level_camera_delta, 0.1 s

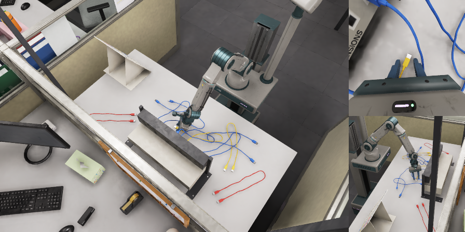R -30 1415 688, -42 91 3, 10 1 100, 36. Base. Camera 1431, -3 88 48, 100 4 0

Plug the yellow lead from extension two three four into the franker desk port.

R500499501 B500500500
